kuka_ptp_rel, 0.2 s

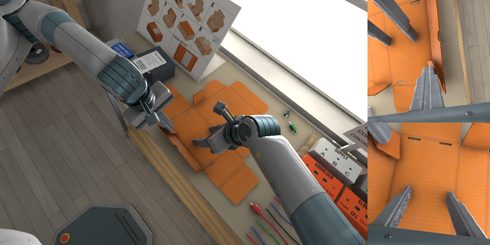R joints 105 23 -108 89 -64 55 -29, 656 14 19, 2 43 -90, 100 -5 0, 70. L joints 101 41 -90 124 83 -75 -8, 570 107 63, 33 -24 -91, -94 1 -34, 0. Torso joints 605. Base. Camera 389 -88 601, 37 29 -88, 74 -67 9

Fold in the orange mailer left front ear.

R: PTP_REL {A1 -0.02, A2 0.03, A3 0.03, A4 -0.05, A5 0.05, A6 0.04, A7 -0.08}
R: GRIP(70.0)
L: PTP_REL {A1 1.49, A2 -2.30, A3 0.25, A4 -10.18, A5 9.79, A6 -2.15, A7 -8.79}
